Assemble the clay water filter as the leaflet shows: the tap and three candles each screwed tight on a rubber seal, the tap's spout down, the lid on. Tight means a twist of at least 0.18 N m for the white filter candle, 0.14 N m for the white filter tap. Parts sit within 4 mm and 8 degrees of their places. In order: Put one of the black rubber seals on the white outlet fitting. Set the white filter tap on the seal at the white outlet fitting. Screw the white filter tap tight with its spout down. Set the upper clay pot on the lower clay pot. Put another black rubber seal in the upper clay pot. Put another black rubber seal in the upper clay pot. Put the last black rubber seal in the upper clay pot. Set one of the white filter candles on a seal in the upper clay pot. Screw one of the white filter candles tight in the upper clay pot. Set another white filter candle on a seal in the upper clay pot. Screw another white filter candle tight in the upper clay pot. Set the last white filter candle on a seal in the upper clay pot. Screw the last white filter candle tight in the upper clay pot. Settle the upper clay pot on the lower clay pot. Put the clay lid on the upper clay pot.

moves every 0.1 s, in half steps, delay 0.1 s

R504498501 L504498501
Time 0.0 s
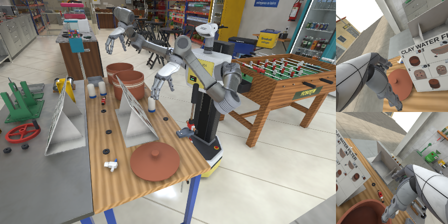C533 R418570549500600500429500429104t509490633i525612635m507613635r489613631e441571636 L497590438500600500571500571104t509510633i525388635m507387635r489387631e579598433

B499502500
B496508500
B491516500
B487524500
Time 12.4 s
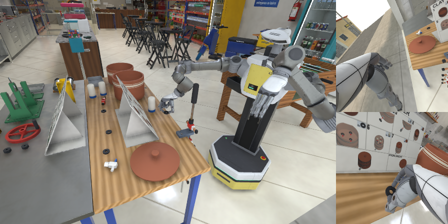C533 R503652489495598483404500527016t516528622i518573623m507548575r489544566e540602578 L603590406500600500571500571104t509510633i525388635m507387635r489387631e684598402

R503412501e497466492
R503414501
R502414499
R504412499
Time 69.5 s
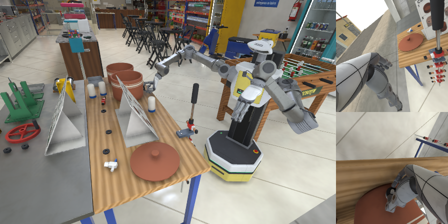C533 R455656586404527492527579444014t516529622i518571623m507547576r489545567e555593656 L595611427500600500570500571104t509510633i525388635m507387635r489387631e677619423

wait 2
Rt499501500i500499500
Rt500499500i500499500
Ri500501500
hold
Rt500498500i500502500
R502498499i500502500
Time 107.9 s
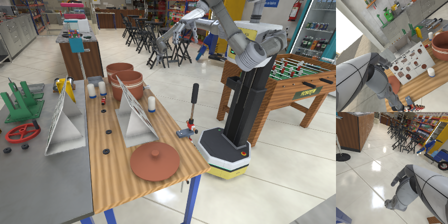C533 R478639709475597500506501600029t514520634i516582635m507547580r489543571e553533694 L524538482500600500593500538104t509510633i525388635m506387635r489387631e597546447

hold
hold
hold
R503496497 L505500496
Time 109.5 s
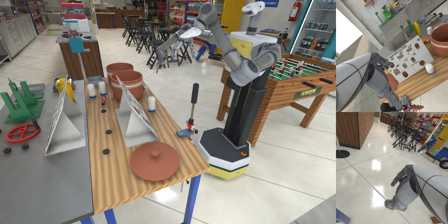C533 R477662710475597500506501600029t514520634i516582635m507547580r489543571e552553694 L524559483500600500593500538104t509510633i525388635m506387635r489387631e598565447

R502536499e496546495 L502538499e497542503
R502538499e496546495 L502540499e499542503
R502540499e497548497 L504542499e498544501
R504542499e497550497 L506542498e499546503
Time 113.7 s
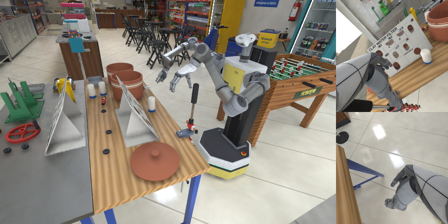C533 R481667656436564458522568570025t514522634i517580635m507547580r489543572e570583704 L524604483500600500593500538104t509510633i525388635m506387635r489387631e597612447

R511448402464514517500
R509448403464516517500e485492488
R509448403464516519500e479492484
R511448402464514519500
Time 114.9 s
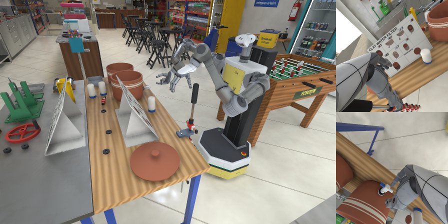C533 R484643599409501460500600501025t514522634i517580635m507547580r489543572e553585691 L524604483500600500593500538104t509510633i525388635m506387635r489387631e597612447

R504552501
R503538501
R504520499
R504508499
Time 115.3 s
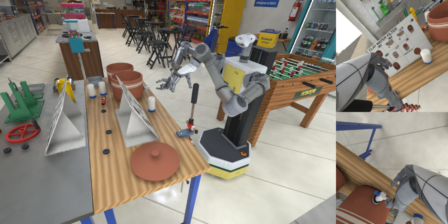C533 R484654598408500460500600500025t514522634i517580635m507547580r489543572e549591689 L524604483500600500593500538104t509510633i525388635m506387635r489387631e597612447

hold
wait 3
R502498499
R501498502
hold
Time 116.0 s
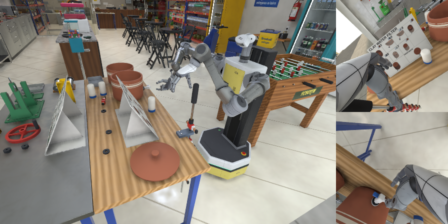C533 R484655598408500460500600500025t514522634i517580635m507547580r489543572e549592689 L524604483500600500593500538104t509510633i525388635m506387635r489387631e597612447

R503498501
hold
hold
R492498495
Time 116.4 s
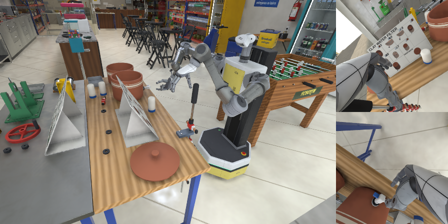C533 R484656599408500460500600500025t514522634i517580635m507547580r489543572e549592689 L524604483500600500593500538104t509510633i525388635m506387635r489387631e597612447

R479498489
R465498481498500501500e479502478
R456496478
R456496478
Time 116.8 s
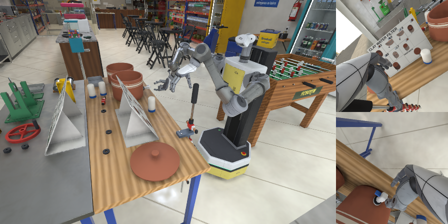C533 R478656596408500460500600499025t514522634i517580635m507547580r489543572e547592687 L524604483500600500593500538104t509510633i525388635m506387635r489387631e597612447

R461496480
R471498485
R479498489498500501500
R486496492
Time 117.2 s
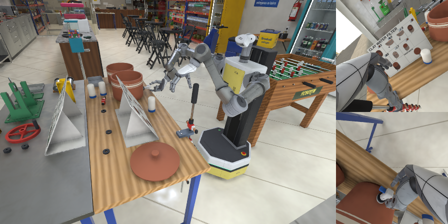C533 R469656592408500460500600499025t514522634i517580635m507547580r489543572e543594682 L524604483500600500593500538104t509510633i525388635m506387635r489387631e597612447

R492498495
hold
R502498499
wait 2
Rt501503500i500499500
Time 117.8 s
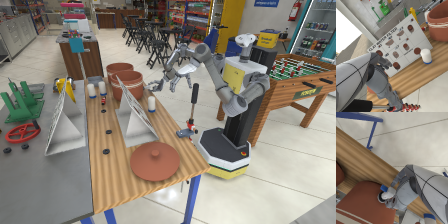C533 R467656591408499460500600498025t514522634i517580635m507547580r489543572e542594681 L524604483500600500593500538104t509510633i525388635m506387635r489387631e597612447

Rt501506500i500495500
hold
Rt501505500i500495500
Rt501504500i500495500
Rt501504500i500495500
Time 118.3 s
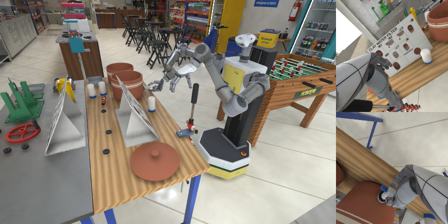C533 R467656591408499460500600498017t515528634i517575635m507547580r489543572e542594681 L524604483500600500593500538104t509510633i525388635m506387635r489387631e597612447

Rt501504500i500495500
Rt501504500i500495500
Rt501504500i500495500
Rt500506498i500493498
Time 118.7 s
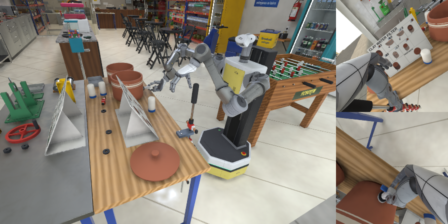C533 R467656591408499460500600498011t515532634i517570636m507547580r489543572e542594681 L524604483500600500593500538104t509510633i525388635m506387635r489387631e597612447

Rt502519494i503480493m500500497r500500497
Rt503531487i505469486
Rt504535485i507466484m500500496r500500497
Rt504535485i506466484m500500497r500500497
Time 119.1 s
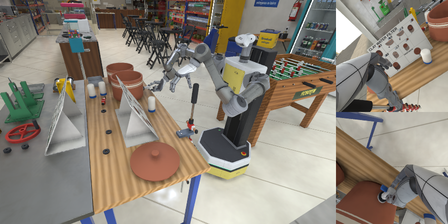C533 R467656591408499460500600498008t516534634i518568635m507548578r489543569e542594681 L524604483500600500593500538104t509510633i525388635m506387635r489387631e597612447

Rt504534485m500500497r500500497
Rt504534485m500500497r500500497
Rt504534485m500500497r500500497
Rt504534485m500500497r500501497
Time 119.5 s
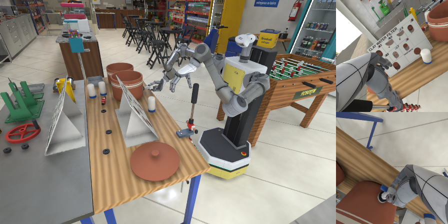C533 R467656591408499460500600498007t516534634i516568635m507548575r489543566e542594681 L524604483500600500593500538104t509510633i525388635m506387635r489387631e597612447

Rt504534485m500500497r500501497
Rt504534485m500500497r500501497
Rt504534485m500500497r500501498
Rt504534485m500500497
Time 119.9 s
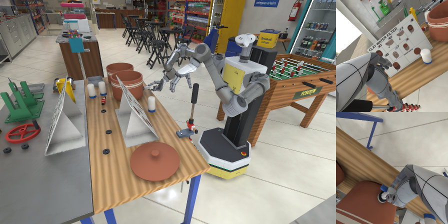C533 R467656591408499460500600498007t516534634i516568635m507548571r489544562e542594681 L524604483500600500593500538104t509510633i525388635m506387635r489387631e597612447

R505496502501500497500t504534485m500501498r500502499
R505496502504500499500t504534485
R504498501508500504500t504534485
R506498500516500509500t503534485e487498481
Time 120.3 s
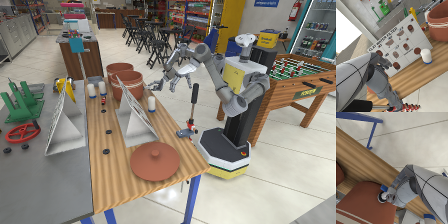C533 R467655591408501460501600500008t516534634i516568635m507548568r489546561e542594680 L524604483500600500593500538104t509510633i525388635m506387635r489387631e597612447

R504498501526500512500t503534485
R502498499528502511500t503534485
R502498499525502510500t503534485
R502496499515500507500t503534485
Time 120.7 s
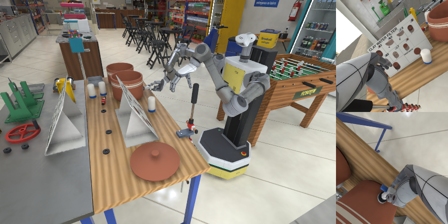C533 R468656592408500460494599515008t516534634i516568635m507549568r489546560e539593677 L524604483500600500593500538104t509510633i525388635m506387635r489387631e597612447

Rt503534485
Rt503534485i507465483
Rt503534485
Rt503534485
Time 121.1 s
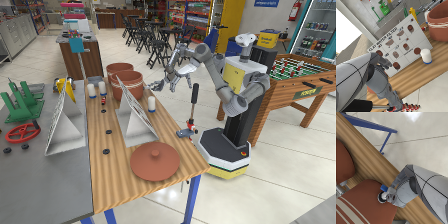C533 R468655592408500460491597522008t516534634i516568635m507549568r489546560e538593676 L524604483500600500593500538104t509510633i525388635m506387635r489387631e597612447

Rt503534485
Rt503534485
R504498499504500501500t503534485
R504498499520500508500t503534485
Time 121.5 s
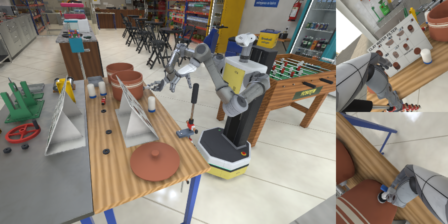C533 R468655591408500460491597522008t516534634i516568635m507549568r489546560e538593676 L524604483500600500593500538104t509510633i525388635m507387635r489387631e597612447

R502498499540500517500t503534485
R502498499566502529500t503534485e465502432
R502498499584502537500t503534485
R501496497589502540500t503534485
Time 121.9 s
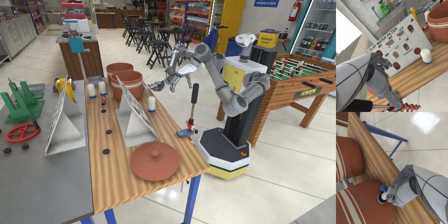C533 R468656592408501460479585549008t516534634i517568635m507549568r489546560e534593668 L524604483500600500593500538104t509510633i525388635m507387635r489387631e597612447

R503498497584502537500t503534485e462492395
R504502499584502537500t502534485e463454347
R504500499592502541500t502534485e472450312
R502492499585504539500t502534485e486476328
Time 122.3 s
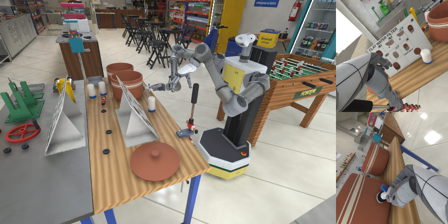C533 R468656591409501459461530587008t516534634i517568635m507549568r489546560e526589645 L524604483500600500593500538104t509510633i525388635m507387635r489387631e597612447

R500492500565504532500t502534485e497502369
R500494500539504520500t502534485e501508421
R500496500518504508500t502534485
Rt502534485
